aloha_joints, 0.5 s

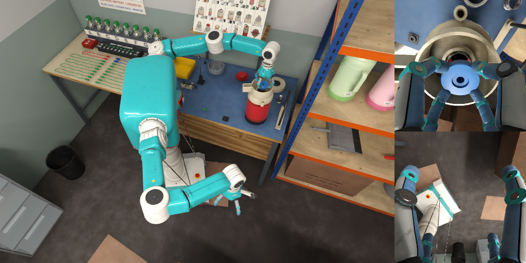R joints 18 105 -20 115 -79 81 8, 338 -495 980, 0 -2 -100, -96 -30 0, 126, tips 0 -72 123, 72 0 123, 0 73 123, -73 0 123. L joints 103 20 -82 36 -76 95 79, 596 90 1052, -1 0 -100, 74 67 0, 44, tips 0 29 122, 28 0 122, 0 -28 122, -28 0 122. Torso joints 432. Base. Camera 234 -848 2019, -2 57 -82, 100 -7 -6
[1.800, 0.349, -1.433, 0.629, -1.318, 1.651, 1.382, 0.35, 0.000, 0.029, 0.122, 0.028, 0.000, 0.122, 0.000, -0.028, 0.122, -0.028, 0.000, 0.122, 0.314, 1.832, -0.342, 2.007, -1.373, 1.414, 0.133, 1.00, 0.000, -0.072, 0.123, 0.072, 0.000, 0.123, 0.000, 0.073, 0.123, -0.073, 0.000, 0.123, 0.432, 0.000, 0.000, 0.000]

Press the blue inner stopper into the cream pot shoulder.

[1.783, 0.373, -1.437, 0.692, -1.322, 1.628, 1.414, 0.23, 0.000, 0.001, 0.107, -0.010, 0.000, 0.098, 0.000, 0.010, 0.098, 0.010, 0.000, 0.098, 0.313, 1.832, -0.342, 2.007, -1.373, 1.414, 0.133, 1.00, 0.000, -0.072, 0.124, 0.073, 0.000, 0.123, 0.000, 0.073, 0.124, -0.073, 0.000, 0.123, 0.432, 0.000, 0.000, 0.000]
